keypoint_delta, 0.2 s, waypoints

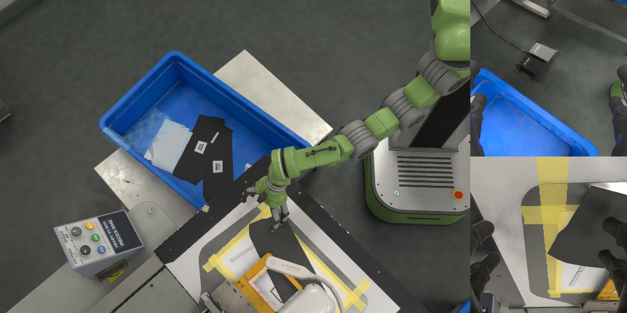R 6 1464 440, -24 94 -22, 67 0 -75, 104, tips 18 -60 147, 18 60 147, -18 61 147, -18 -61 147. L 653 1496 194, -73 67 15, 25 6 97, 126, tips 18 74 147, 18 -74 147, -18 -74 147, -18 74 147. Camera 1926, -5 92 39, 100 5 0

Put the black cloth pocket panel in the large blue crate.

R513500463524502491491504528t500510500i500483500m500483500r500518500 L500500500499499500499499500
